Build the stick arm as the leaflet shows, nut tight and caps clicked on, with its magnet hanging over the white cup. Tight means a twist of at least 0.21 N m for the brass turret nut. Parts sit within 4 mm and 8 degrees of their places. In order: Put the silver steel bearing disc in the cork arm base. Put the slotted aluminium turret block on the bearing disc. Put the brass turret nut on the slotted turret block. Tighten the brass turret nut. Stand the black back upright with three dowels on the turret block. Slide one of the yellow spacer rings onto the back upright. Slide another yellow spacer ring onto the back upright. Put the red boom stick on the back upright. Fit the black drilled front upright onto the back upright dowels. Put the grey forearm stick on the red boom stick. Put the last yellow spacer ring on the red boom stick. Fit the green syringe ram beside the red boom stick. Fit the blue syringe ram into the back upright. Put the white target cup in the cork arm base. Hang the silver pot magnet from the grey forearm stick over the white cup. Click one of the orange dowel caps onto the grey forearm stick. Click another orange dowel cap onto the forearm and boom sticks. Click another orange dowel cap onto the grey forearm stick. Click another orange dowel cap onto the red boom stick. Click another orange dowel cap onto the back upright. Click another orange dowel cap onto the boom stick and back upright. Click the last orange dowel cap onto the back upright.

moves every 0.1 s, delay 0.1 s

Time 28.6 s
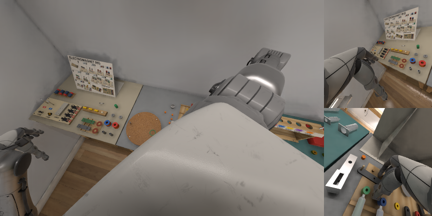C560 R593711324500600500464500407016t516528622i518573624m507547580r489544572e602576344 L376615275500600500569500428104t509510633i525388635m506387635r489387631e390628197 E456560

Rt501504500i500495500
Rt501504500
Rt501504500i500496500
Rt500501500i500496500
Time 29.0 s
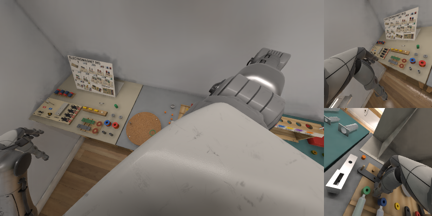C560 R593711324500600500464500407007t517533622i518567623m507547580r489544572e602576344 L376615275500600500569500428104t509510633i525388635m506387635r489387631e390628197 E456560

Rt500501499i500498499m500500499r500500499
Rt500504499i501496498m500500497r500500497
Rm500500496
R500496499t500505499r500500497
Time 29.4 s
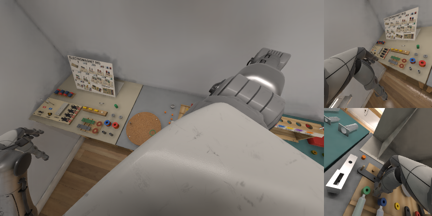C560 R593711324500600500464500407006t517534622i518566623m507547579r489544571e602576344 L376615275500600500569500428104t509510633i525388635m506387635r489387631e390628197 E456560

R500492499t500504499m500500497r500500497
R500489499t500504499i500496499m500500497r500500497
R500487499t500505499m500500497r500500497
R500486499t500506498i500495498m500500497r500501497
